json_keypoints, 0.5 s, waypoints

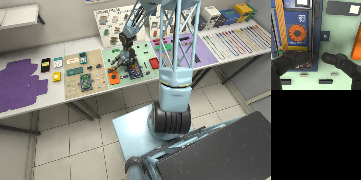R 624 -18 36, 1 5 -100, 13 99 5, 21, tips 0 -23 158, 30 123 158, 0 21 161, -30 125 157. Base. Camera -1 178 831, 42 -18 -89, -39 -92 0
{"arm": {"points": [623.4, -24.2, 155.7, 621.7, -38.6, 34.8, 627.0, 2.5, 36.9], "thumb": [0.0, -23.4, 158.1], "index": [30.3, 123.1, 158.4], "middle": [0.0, 21.3, 160.6], "ring": [-30.3, 124.9, 156.6]}, "base": [0.0, 0.0, 0.000]}

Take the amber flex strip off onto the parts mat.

{"arm": {"points": [526.9, -76.9, 155.3, 524.8, -90.8, 34.3, 530.1, -49.6, 36.6], "thumb": [0.0, -22.8, 158.2], "index": [30.3, 125.0, 156.5], "middle": [0.0, 20.7, 160.4], "ring": [-30.3, 124.4, 157.2]}, "base": [-0.2, 0.0, 0.000]}
